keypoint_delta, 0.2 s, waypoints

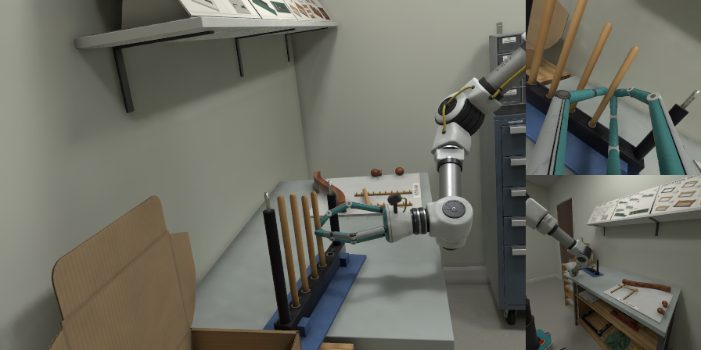R 72 424 1058, -99 2 17, 17 2 99, 8, tips 0 -18 199, 7 3 199, -4 3 199. Base. Camera 560, -4 25 97, 99 14 0

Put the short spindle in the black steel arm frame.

R500508500501499507499498492t500513496i497492498m505489497
